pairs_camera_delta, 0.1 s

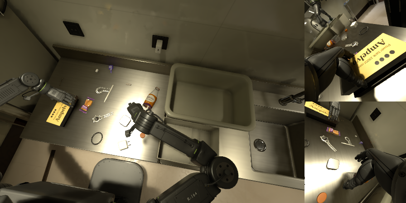R -90 72 718, -4 38 92, -51 -80 31, 77, tips 13 -6 104, 17 84 106, 4 84 105, -10 85 102, -23 84 88. L -500 9 832, -5 41 91, -95 -30 8, 78, tips 13 5 104, 17 -86 105, 3 -84 106, -10 -83 102, -24 -87 86. Base. Camera 1666, 5 -38 -92

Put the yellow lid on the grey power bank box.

R: position x=+0 y=+0 z=+0 grip=+1 thumb thumb_x=+0 thumb_y=+0 thumb_z=+0 index index_x=+0 index_y=+0 index_z=+0 middle middle_x=+0 middle_y=+1 middle_z=+0 ring ring_x=+0 ring_y=+0 ring_z=+0 little little_x=+0 little_y=+0 little_z=+0 | L: position x=-2 y=+0 z=+1 rotation rx=-0.3 ry=-0.1 rz=-0.1 grip=-15 thumb thumb_x=-1 thumb_y=-15 thumb_z=+2 index index_x=+0 index_y=+8 index_z=+2 middle middle_x=+0 middle_y=+4 middle_z=+0 ring ring_x=+0 ring_y=+4 ring_z=+0 little little_x=+0 little_y=+0 little_z=+0
